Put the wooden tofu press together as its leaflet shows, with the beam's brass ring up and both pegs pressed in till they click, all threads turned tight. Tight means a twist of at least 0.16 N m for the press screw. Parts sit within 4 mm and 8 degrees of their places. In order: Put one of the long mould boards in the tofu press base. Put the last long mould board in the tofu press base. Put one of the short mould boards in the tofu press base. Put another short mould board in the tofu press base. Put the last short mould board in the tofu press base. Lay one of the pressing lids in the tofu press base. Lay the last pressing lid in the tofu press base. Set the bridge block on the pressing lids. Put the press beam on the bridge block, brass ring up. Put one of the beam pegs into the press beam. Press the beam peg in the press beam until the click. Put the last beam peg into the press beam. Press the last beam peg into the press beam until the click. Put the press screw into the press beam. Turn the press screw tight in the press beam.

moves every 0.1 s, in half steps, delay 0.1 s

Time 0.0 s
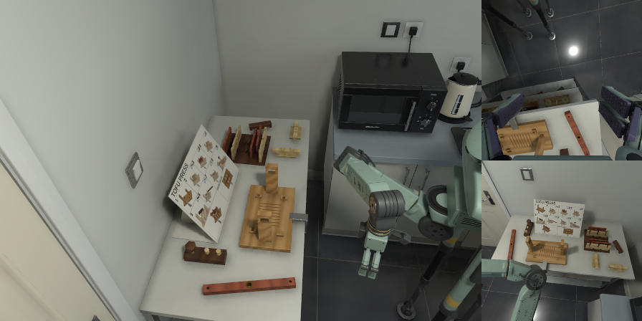C543 R582741396500600500465500406120e583721476

hold
R500494500
R500480500e500482500
R500464500e500464500
R500458500e500456500
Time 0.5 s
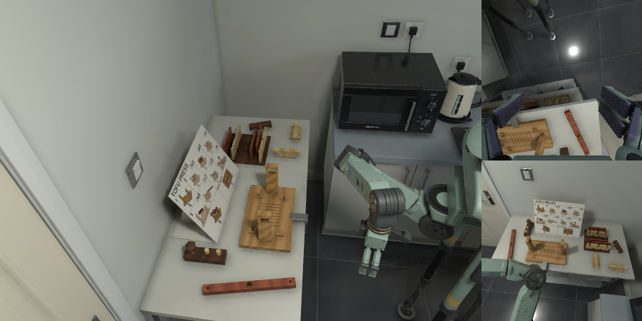C543 R582738396500600500465500406120e583720476

R500462500e500460500
R500470500e498468501
Re498482501
R500498500
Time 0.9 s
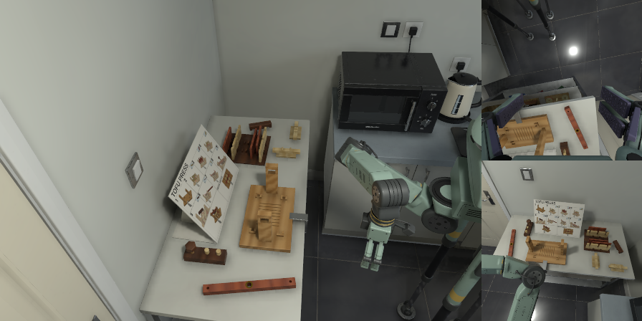C543 R582730396500600500465500406120e583711476

hold
hold
hold
hold
B506498500
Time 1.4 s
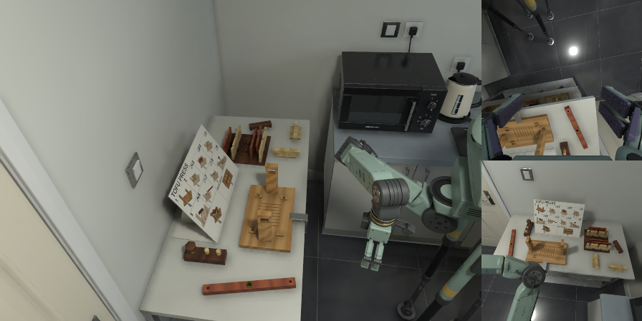C543 R582730396500600500465500406120e583710476

B515494501
B526490501
B536486501
B545483502
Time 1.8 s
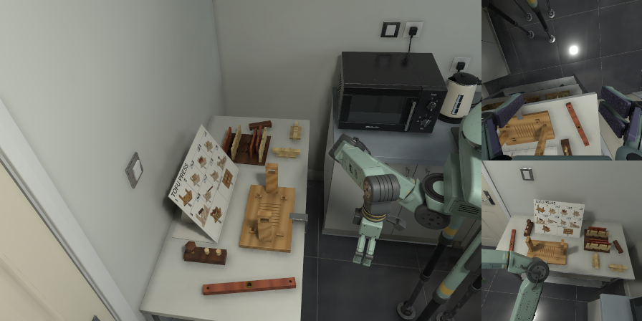C543 R576730401500600500465500406120e578710480

B552480502
B557478502
B561477502
B561477503
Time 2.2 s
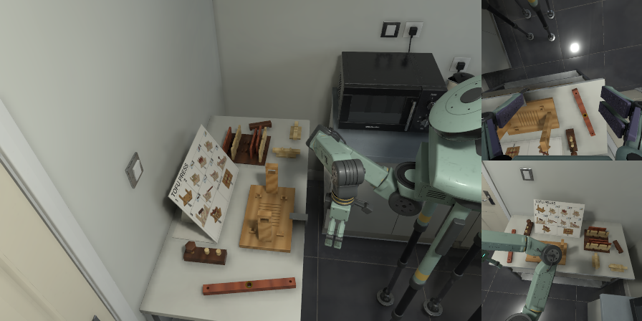C543 R557730417500600500466500406120e560710495

B561477503
B559478503
B554480502
B546482501
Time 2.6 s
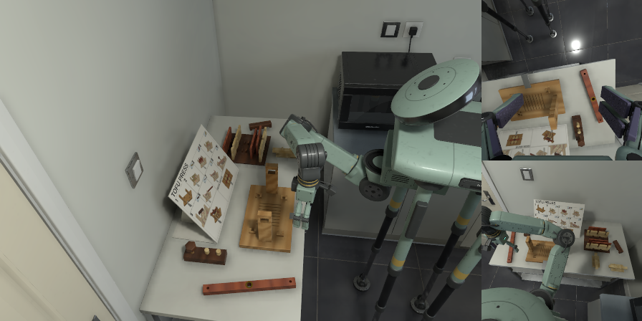C543 R536730434500600500467500406120e538710513

B537485501
B529489501
B518493501
B508497501
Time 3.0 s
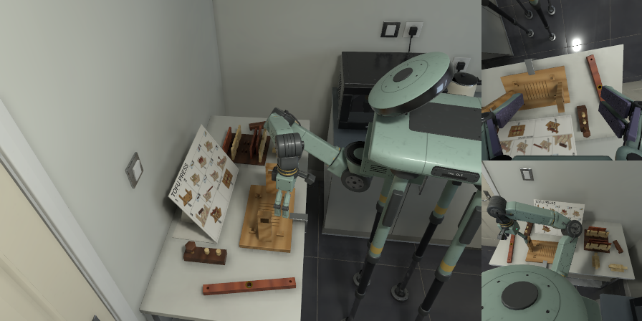C543 R523730445500600500467500406120e524710524

hold
hold
hold
hold
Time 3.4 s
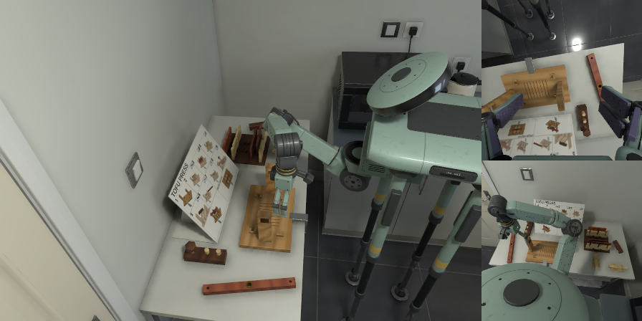C543 R523730445500600500467500406120e523710525

hold
hold
R492506523500508500460
R483514550500516500460e526502555
R473522578500522500460e545500581
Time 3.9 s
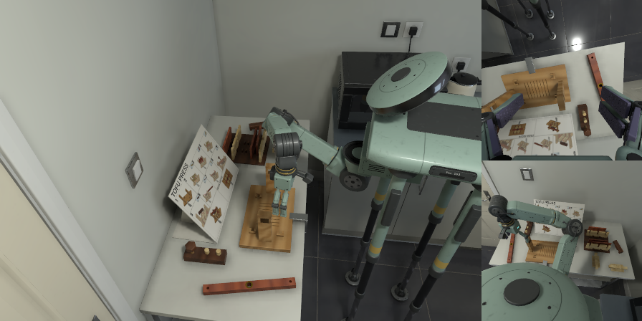C543 R522731447500600500465500406119e523711527

R468524591500526500460e549512586
R466526598500530500460e559512589
R463526600500530500460e568504581
R464524602500530500460e564512572
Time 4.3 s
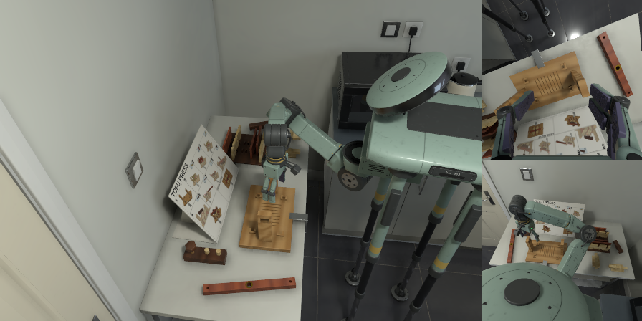C543 R515736465500600500448500415089e533713545

R464524599500530500460e565510564
R461526599502530499460e571498555
R461526599503530500500
R461526599501530502500
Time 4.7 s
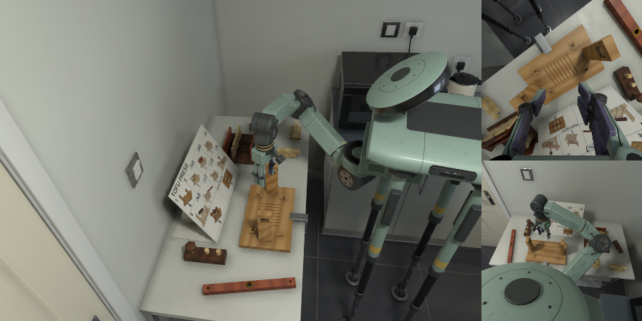C543 R506742490501600500428500431048e551715562

R460530597501530502500e542522536
R462530596501530502500e553498528
R461530599501530502500e551492522
R464528599500530500500e539504518
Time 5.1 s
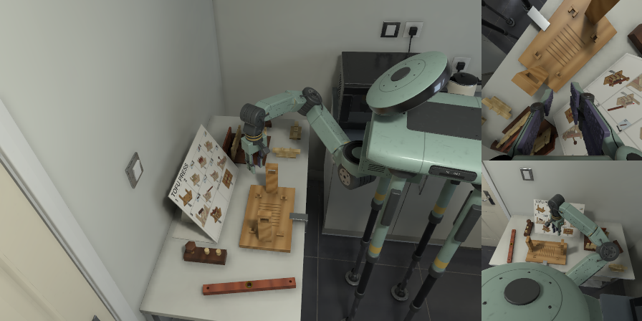C543 R498748508500600500415500447031e559717568

R464528599500530500500e526518518
R466528598501530502500e519520516
R469526598503530500500e517516512
R469526598503528500500e513514510
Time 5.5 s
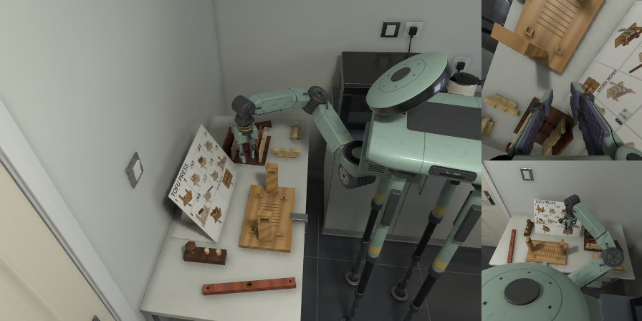C543 R490754530500600499405500467031e565720572

R467526600501530502500
R468526601501530502500
R471526602501530502500
R470526600501530502500
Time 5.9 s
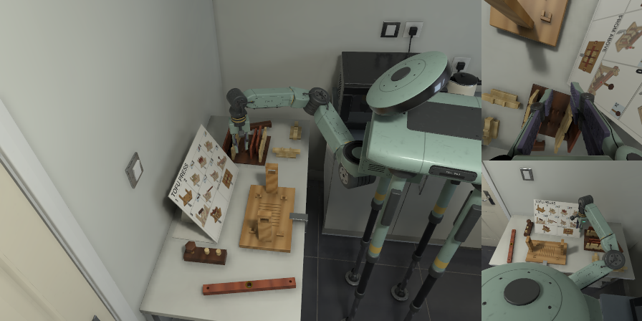C543 R483760552500600499401500489031e567723574

R470528600501530502500
R472526593503528500500
R474524582503524500500
R478522564501516502500
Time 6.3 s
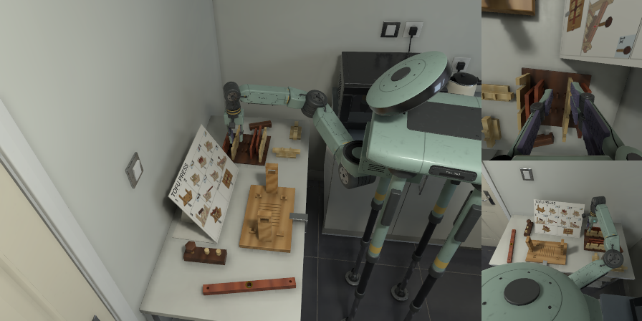C543 R477766574501600499401501512031e565727574

R483520548501510502500
R489514528
R492508513
R496504505
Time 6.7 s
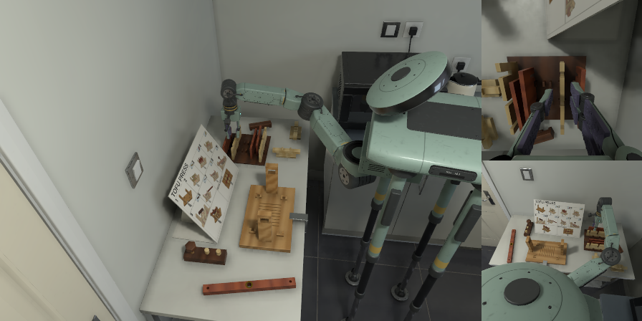C543 R474770585500600499402500520031e561729574

hold
hold
hold
hold
R502516506
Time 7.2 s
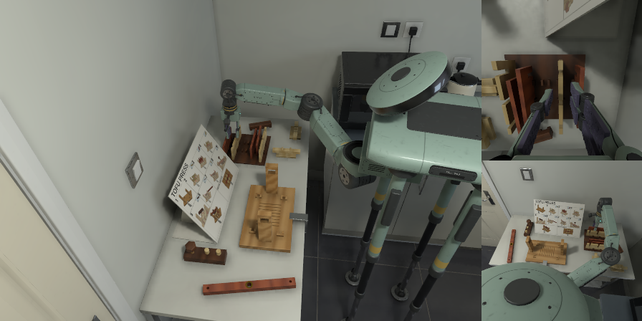C543 R474771586500600500402500520031e561729574

R506534511
R507548512500498500500
R505552506
R502550503
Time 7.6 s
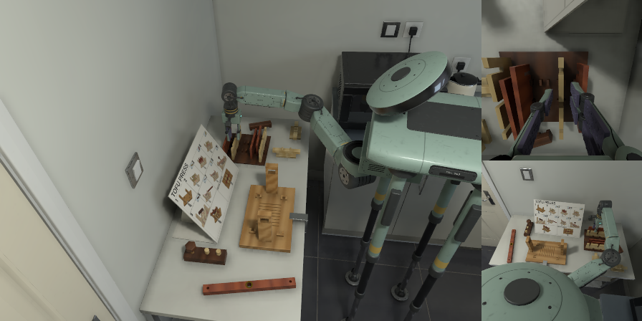C543 R474777587500600500402500519031e562732575

R500546500
R500528500
hold
hold
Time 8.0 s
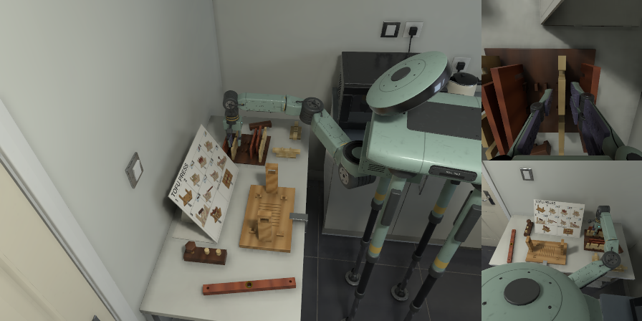C543 R475786588500600500402500519031e564737576

R500498500500500500469
hold
hold
hold
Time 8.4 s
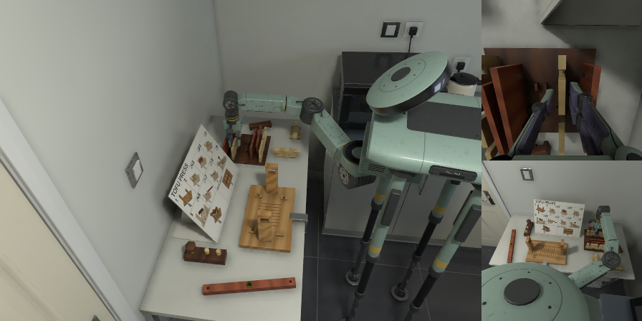C543 R475786588500600500402500519023e564737576

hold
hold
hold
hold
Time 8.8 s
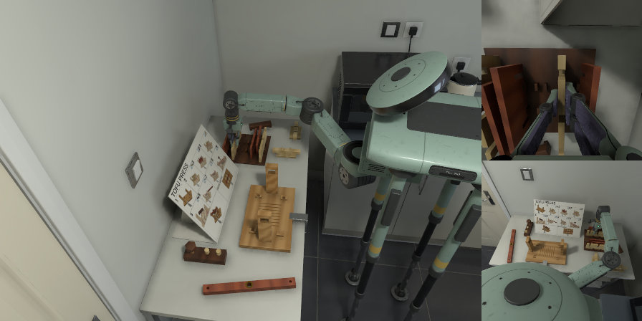C543 R475786588500600500402500519010e564737576

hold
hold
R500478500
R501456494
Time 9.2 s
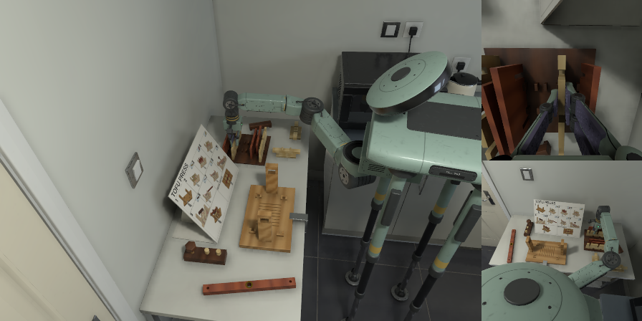C543 R475786588500600500402500519009e564737576

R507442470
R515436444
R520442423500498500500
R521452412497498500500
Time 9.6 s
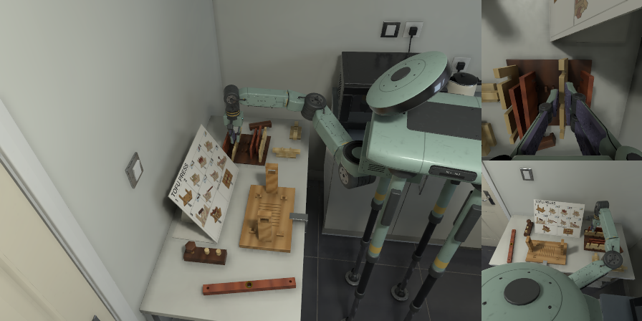C543 R477773579499600501402499519010e565731576

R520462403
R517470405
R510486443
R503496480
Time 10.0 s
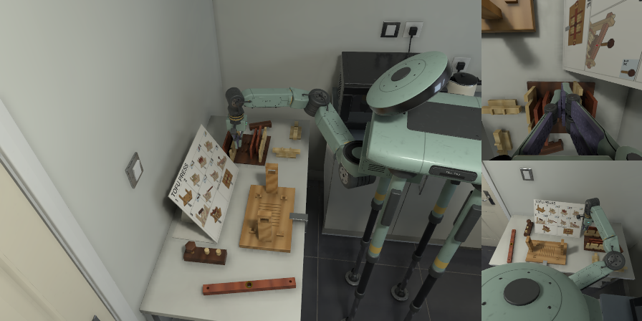C543 R481765560499600500402499518000e568725575

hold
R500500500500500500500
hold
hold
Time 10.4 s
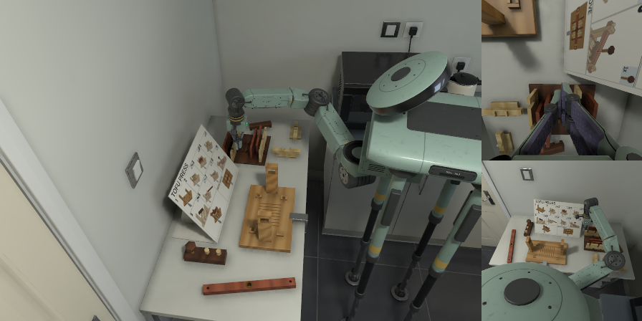C543 R481765559499600500402499518000e568725575

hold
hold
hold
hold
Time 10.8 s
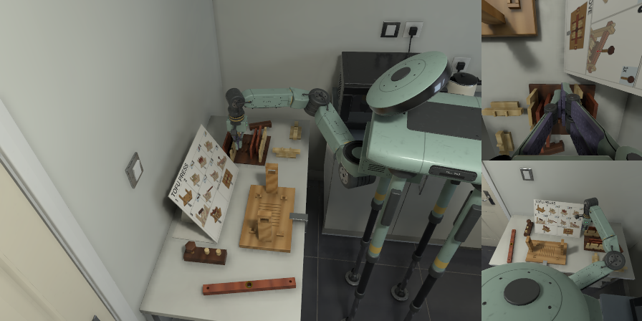C543 R481765559499600500402499518000e568725575

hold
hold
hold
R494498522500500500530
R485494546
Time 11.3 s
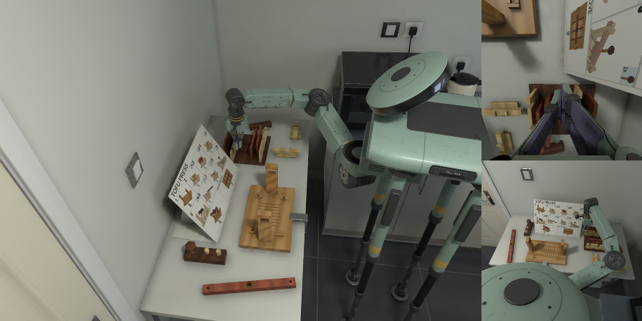C543 R481765559499600500402499518000e568725575

R479496566
R476500575
R477510570500502500500
R480518560
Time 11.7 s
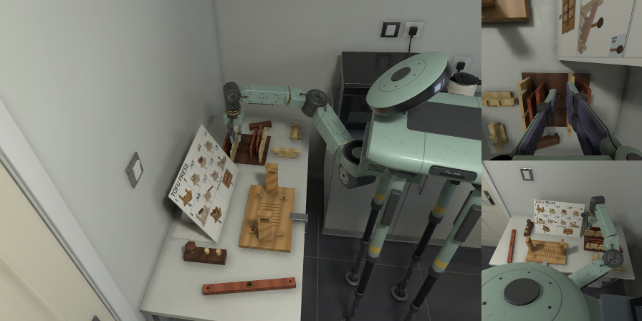C543 R477764572500600500402500518020e565726574

R484522539
R488522524
R494518512
R498512504
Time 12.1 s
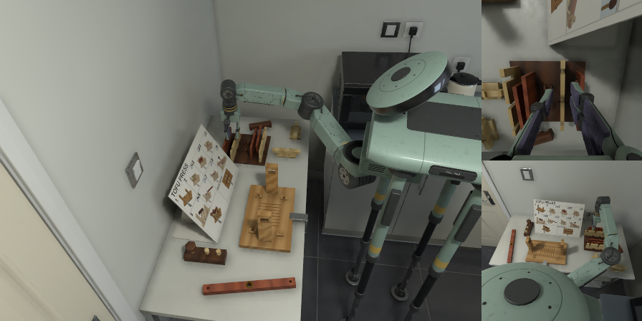C543 R474769581500600499402500519030e561728573

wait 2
R500500500
hold
R500502500
R501518502
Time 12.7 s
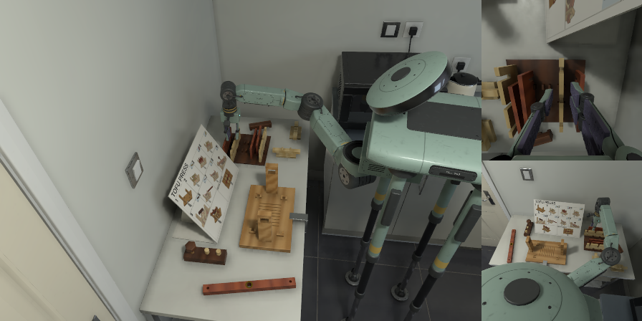C543 R473770582500600500402500519030e561729574

R502536506
R502548506
R502552503
R501550502
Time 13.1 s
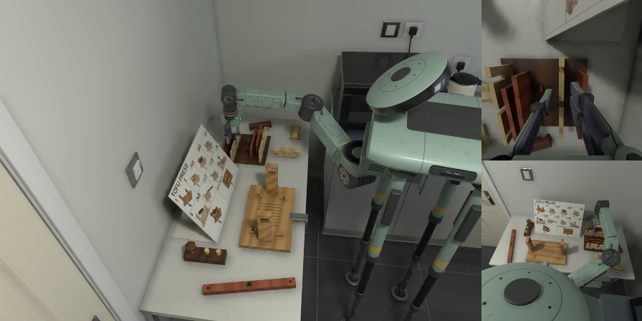C543 R474779583500600500402500519030e563734575

R500544500
R500528500
R500510500
hold
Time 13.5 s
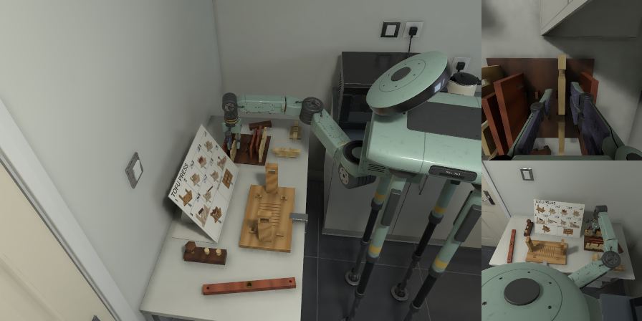C543 R474786583500600500402500519030e563737576

R500500500500500500470
hold
hold
hold
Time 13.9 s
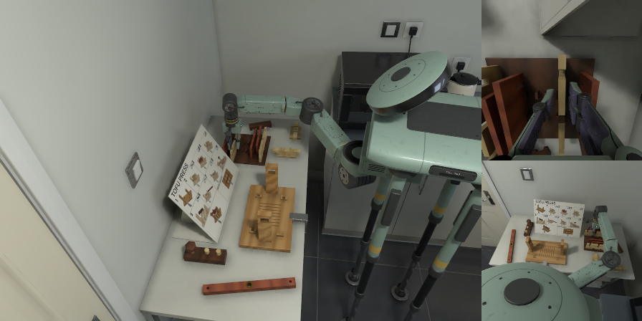C543 R474786583500600500402500519021e563737576

hold
hold
hold
hold
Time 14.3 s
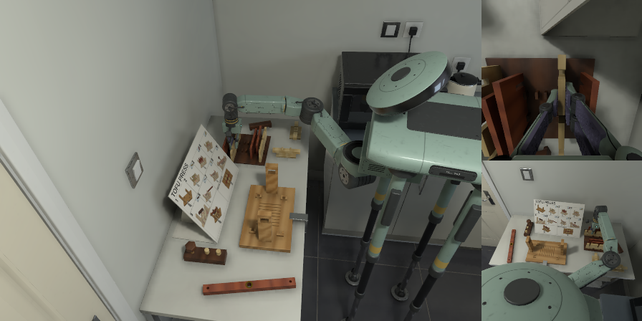C543 R474786583500600500402500519009e563737576

hold
hold
R500476500
R502452496
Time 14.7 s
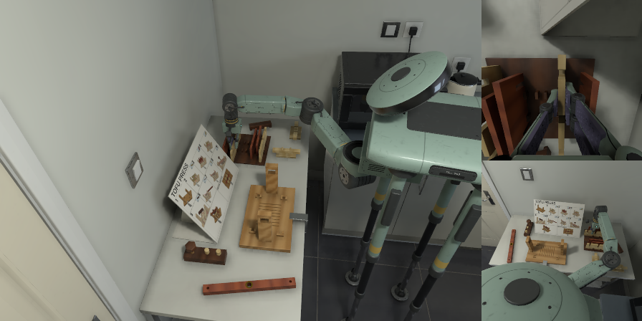C543 R474786583500600500402500519009e563737576

R511432482
R521426464
R534432442
R541448422
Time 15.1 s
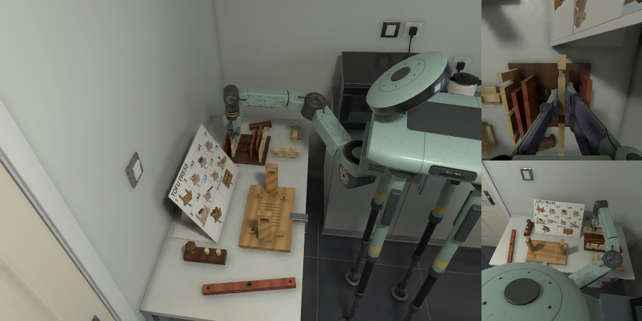C543 R477771578499600500402499519009e565730575

R540464410499498498500
R535474404
R529484398496500498500
R523490393
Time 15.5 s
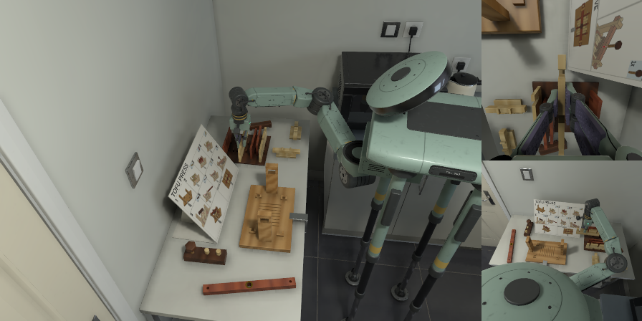C543 R485764558499600501402499518009e572724576

R514496392497498500500
R510500393497498500500
R509502391
R506504391497500500500
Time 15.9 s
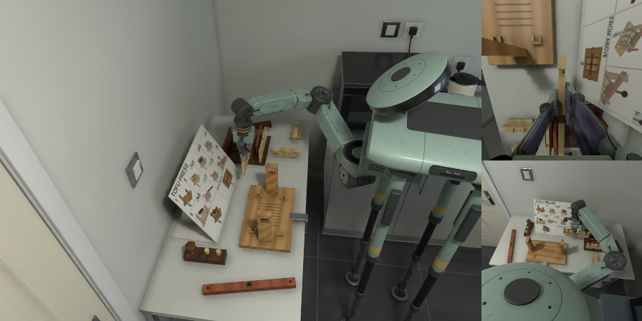C543 R489763532500600499402500518009e568721574

R506506391496498501500
R506506391
R508504394
R508504394
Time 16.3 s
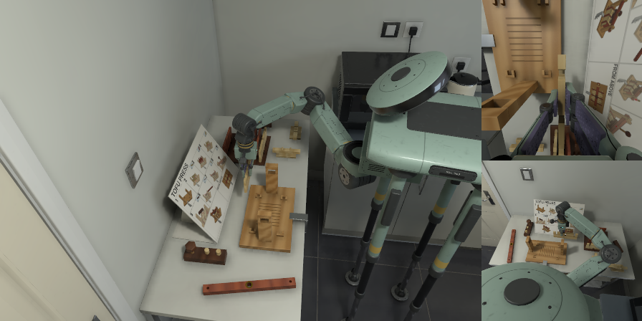C543 R491764511499600498401500517009e561719570

R511508392497500500500
R513510393497498500500
R512516406e441522471
R512524419e442534476
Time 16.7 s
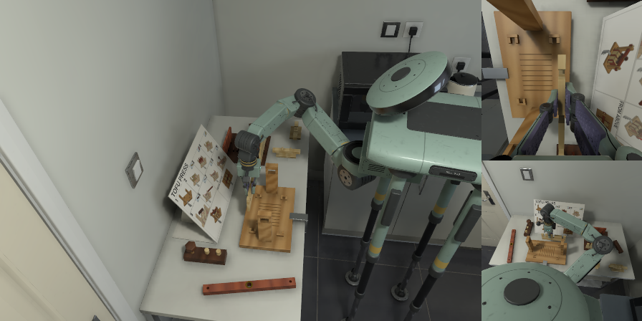C543 R494766488500600497401500516009e550716562

R509532441497500500500
R507534462
R504526482498500501500
R501516494
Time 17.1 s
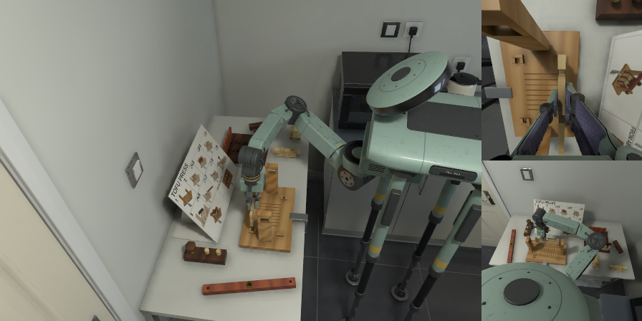C543 R496773477500600496401500516009e541721558

R500508500
R500504500
hold
hold
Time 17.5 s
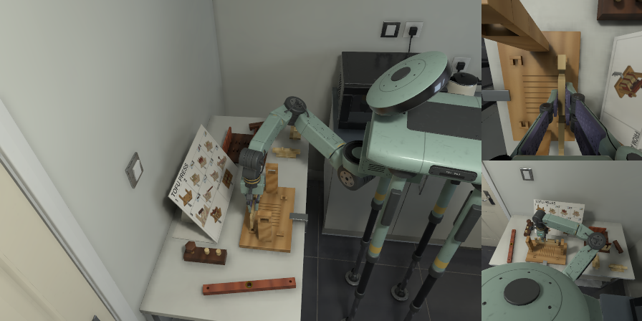C543 R496775476499600496401500516009e540722558

hold
R500512503
R502524506
R502524506
R501516502
